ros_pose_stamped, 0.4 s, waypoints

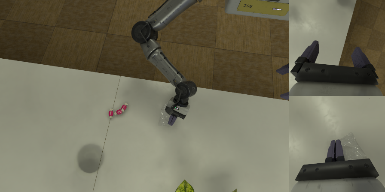R 556 -314 36, 61 -22 -76, -34 -94 0, 1. L 445 67 315, 3 -52 -85, -100 -8 2, 94. Base. Camera 969 -375 1160, -42 -7 -91, -16 99 0
right_pose: {position: {x: 0.5556, y: -0.3145, z: 0.0356}, orientation: {x: 0.925, y: -0.163, z: 0.338, w: 0.060}}
right_gripper: {position: 0.0015}
left_pose: {position: {x: 0.4449, y: 0.0672, z: 0.3154}, orientation: {x: 0.710, y: -0.651, z: 0.193, w: 0.188}}
left_gripper: {position: 0.0940}
base: {forward: 0.0000, left: 0.0000, turn_left: 0.000}

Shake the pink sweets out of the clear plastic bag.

right_pose: {position: {x: 0.5463, y: -0.3276, z: 0.0637}, orientation: {x: 0.924, y: -0.169, z: 0.337, w: 0.062}}
right_gripper: {position: 0.0415}
